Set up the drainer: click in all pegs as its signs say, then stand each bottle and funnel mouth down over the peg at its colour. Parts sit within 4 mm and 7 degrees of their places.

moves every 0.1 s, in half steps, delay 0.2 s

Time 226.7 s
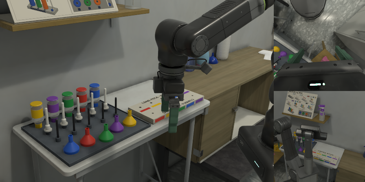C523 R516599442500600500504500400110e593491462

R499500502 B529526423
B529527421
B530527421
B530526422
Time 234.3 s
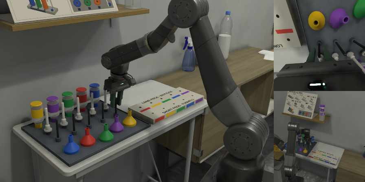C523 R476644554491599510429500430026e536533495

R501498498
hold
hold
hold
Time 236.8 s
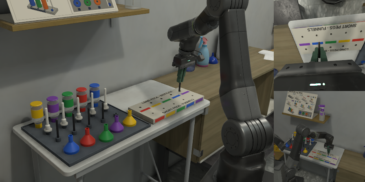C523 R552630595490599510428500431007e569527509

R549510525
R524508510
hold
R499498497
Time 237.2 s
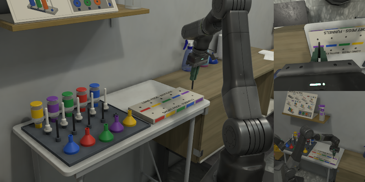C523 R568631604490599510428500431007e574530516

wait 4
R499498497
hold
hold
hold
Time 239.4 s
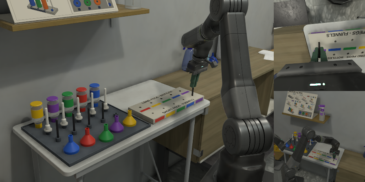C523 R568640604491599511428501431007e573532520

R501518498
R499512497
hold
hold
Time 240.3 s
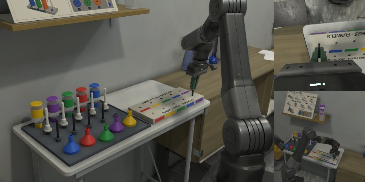C523 R568643605491599510428500431007e573533522

R501506498
R501498498
R501496498
hold
hold
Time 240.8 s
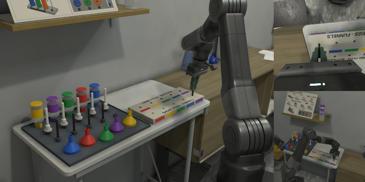C523 R568643605490599510428500431007e573533522

hold
R499496497500500500519
hold
hold
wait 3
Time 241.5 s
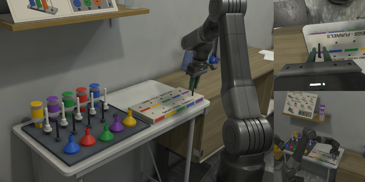C523 R568643605491599510428500431026e573533521

R501492498
R499462497
R497428495
R490404491
R483394488
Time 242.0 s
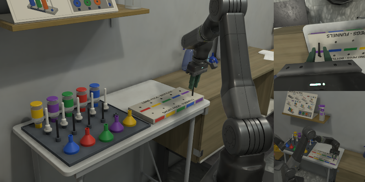C523 R568640605490599510428500431026e573532520

R467396479
R452408467
R431436454
R416468447500498500500
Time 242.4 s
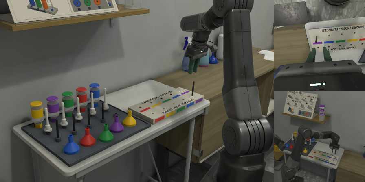C523 R564619602490599510428500431026e573527510

R407496442
R406512440
R404520439
R404520439
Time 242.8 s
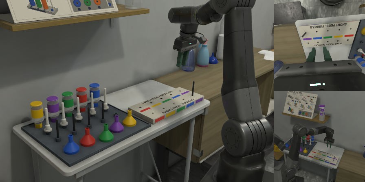C523 R547610592491599510428500430026e570523499

R406520440
R406520440
R406520440
R406520440
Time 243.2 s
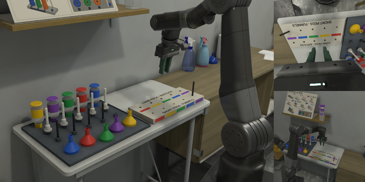C523 R526615579491599510428501430026e565522494

R406520440
R406520440499498502500
R407520442
R407518442
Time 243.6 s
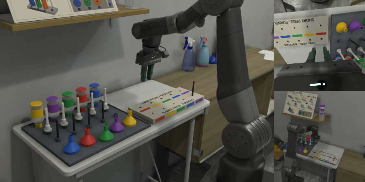C523 R506619566491599510428501431026e558523490

R406520441
R406520440
R408522440
R415522445
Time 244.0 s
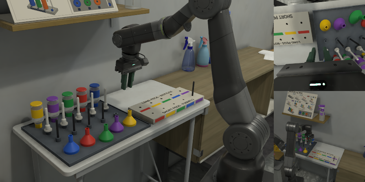C523 R485624554491599510429500430026e548525488

R432522457
R454520468
R478510484
R495502496
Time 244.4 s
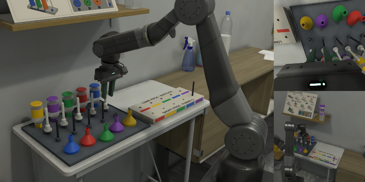C523 R467629543491599510429501430026e538529487

hold
hold
hold
hold
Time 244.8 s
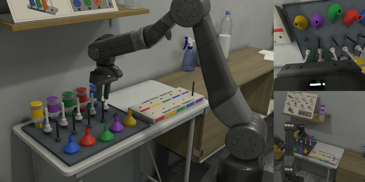C523 R464631541490599510429500430026e536530486

hold
R504498499
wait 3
R499532502
R497562503
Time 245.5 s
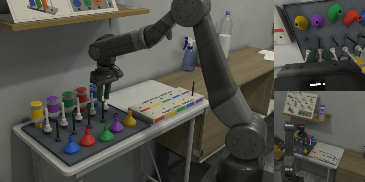C523 R464631541490599510429500430026e536530486

R497566503
R499544502
R502522501
R500506500
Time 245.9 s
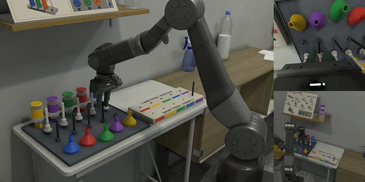C523 R463641541490599510429500430026e531533488

hold
R501498498500500500474
hold
hold
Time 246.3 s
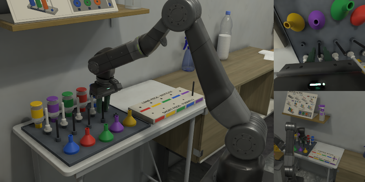C523 R463644541490599510429500430026e530534489

hold
hold
hold
hold
hold
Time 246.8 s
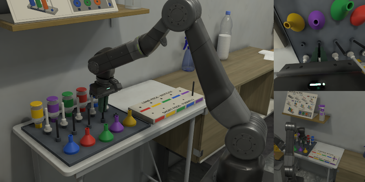C523 R463644541490599510429500430007e530534489

R502482501
R506466502
R523458512
R545460523
R570470538
R587478548
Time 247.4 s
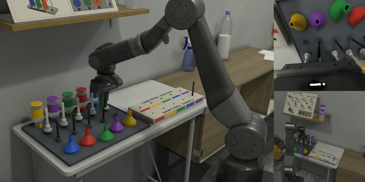C523 R465638542490599510429500430007e533532488

R596486553
R596490553
R596492553
R596492553
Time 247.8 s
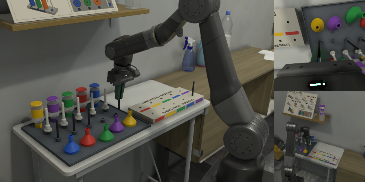C523 R482633552490599510429500430007e544527490

R596492553501502498500
R596492553
R597492551
R597492551
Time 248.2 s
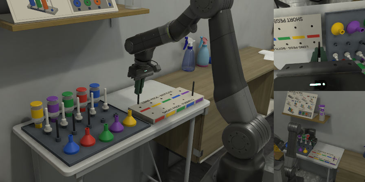C523 R503632564490599510428500430007e553525493

R594492552
R594492552
R594492552500502500500
R597494551
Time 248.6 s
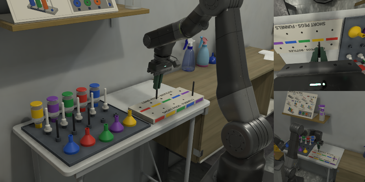C523 R523630575490599510428500430007e561524497

R595496550
R589500548
R570506538
R547512524
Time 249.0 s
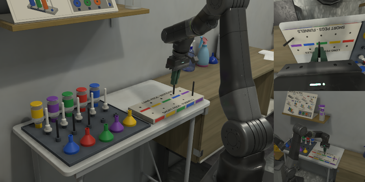C523 R544629586490599509428499431007e567525503

R523508512
hold
hold
hold
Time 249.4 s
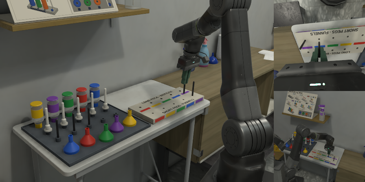C523 R555631593490599509428499431007e570526508

hold
hold
R497498495
hold
hold
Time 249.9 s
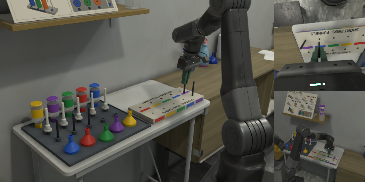C523 R555631593490599510428500431007e570526508

hold
R499520497
R501540496
R501540498
R501524498
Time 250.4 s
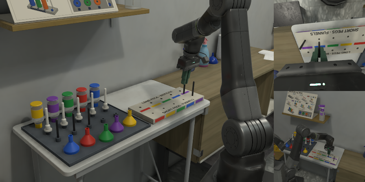C523 R555633592490599510428500431007e570526508

R499514496
R497510495
R499510497
R503514499
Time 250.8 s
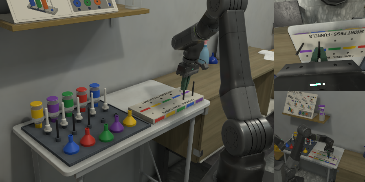C523 R555639592490599509428500431007e569528511

R500516500
R499516497
R499512497
hold
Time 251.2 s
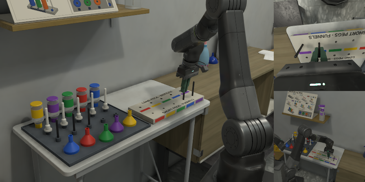C523 R555642592490599509428499431007e568529513

hold
hold
R498510499
R498514499
R498514499
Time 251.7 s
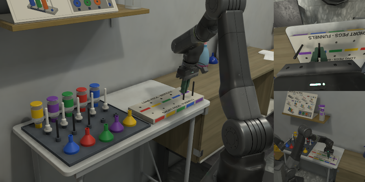C523 R555643592491599510428500431007e568529513

hold
R499506497
R499498497
R499496497
hold
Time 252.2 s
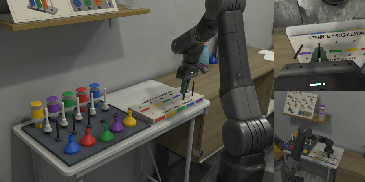C523 R555643592491599510428500431007e568529513

hold
R501496498502500501519
hold
hold
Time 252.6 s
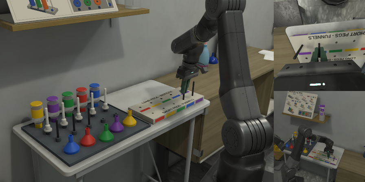C523 R555643592491599510428500431007e568529513

hold
hold
hold
R502480494
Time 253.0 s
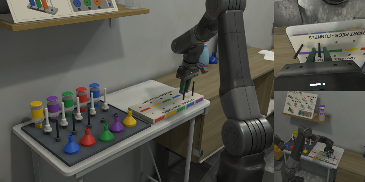C523 R555643592490599510428500431026e568529513

R503446491
R501416484500500500500
R495400475
R479400468
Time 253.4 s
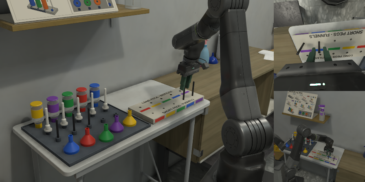C523 R555635591490599510428500431026e569527509

R459406459
R438430450
R421456446
R409482445
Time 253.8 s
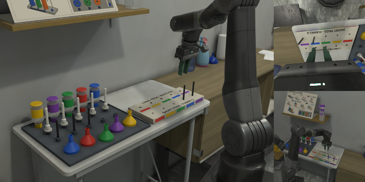C523 R549615584490599510428500431026e572521496

R405496443
R403506443499498502500
R403510443
R405514443
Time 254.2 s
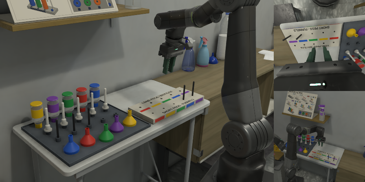C523 R529612572491599510428501431026e569520488

R405516443
R405518443
R405520443
R404520445
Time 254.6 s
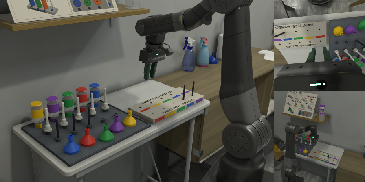C523 R508615560490599510428500430026e564520485

R406520446
R406522446
R407522444
R407522444500498500500
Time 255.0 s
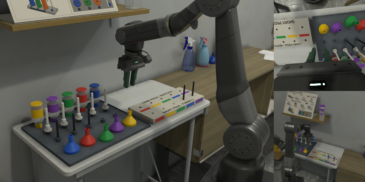C523 R488620549490599510428500430026e555522484

R407522444
R406524446
R410524447
R423524453
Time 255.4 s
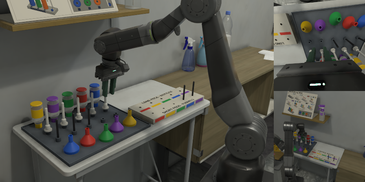C523 R467625537491599510429501430026e543526483

R444524465
R467516479
R488506492
hold
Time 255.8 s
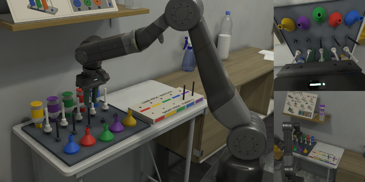C523 R452630528491599510429501430026e531532482

hold
R502498501
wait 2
R503498503
hold
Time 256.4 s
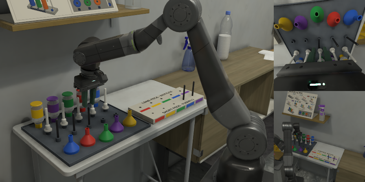C523 R451631528491599510429500430026e530532481

hold
hold
R502532501
R499562502
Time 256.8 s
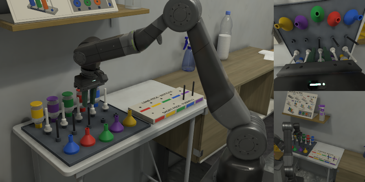C523 R451631528491599510429500430026e530532482

R499564504
R499544502
R502522501
hold
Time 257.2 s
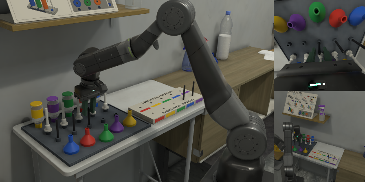C523 R451642529491599510429500430026e525535483

hold
R503498499500500500474
hold
hold
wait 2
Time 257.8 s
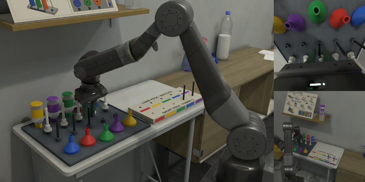C523 R451644529491599510429501430026e524536483

hold
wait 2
R502482501
R506466502
R522458511
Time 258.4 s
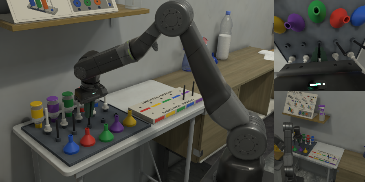C523 R451644529491599510429501430007e524536483

R544460525
R570468538
R587478548
R596486553
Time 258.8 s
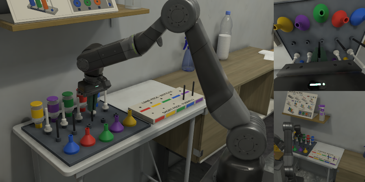C523 R455636531491599510429500430007e530533483

R596490553
R596492553500502500500
R596492553
R596492553
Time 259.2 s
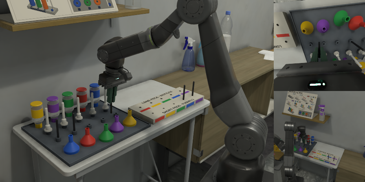C523 R475633542490599510429500430007e542527486

R597492551
R597492551
R596492553
R596492553
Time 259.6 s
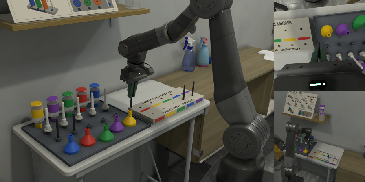C523 R495631554490599510428499430007e552524488

R596492553
R596492553501502498500
R594494552
R593496550
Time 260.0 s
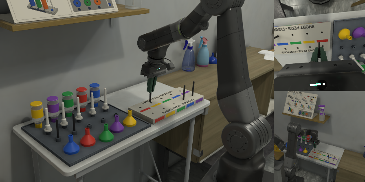C523 R516630565490599510428499430007e560522491

R589500548
R570508538
R548512526
R523508512
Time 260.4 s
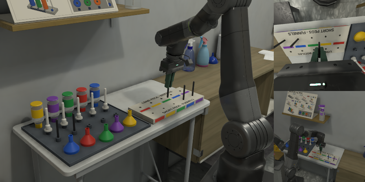C523 R536629576490599510428500431007e566522496

hold
hold
hold
R501498498
